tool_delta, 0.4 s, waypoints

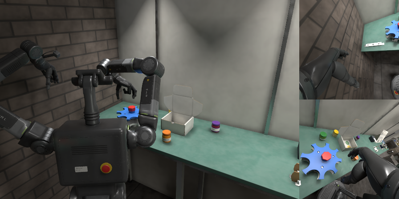R -155 437 1174, 1 100 0, 99 -1 17, 76, tips 14 1 124, 24 92 125, 7 92 125, -10 40 66, -22 39 59. L -526 311 1060, 0 100 0, 5 0 -100, 96, tips 15 12 123, 21 -106 124, 4 -106 125, -13 -107 122, -28 -104 102. Base. Camera 687, -1 36 93, 100 3 0

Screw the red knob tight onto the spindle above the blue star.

done
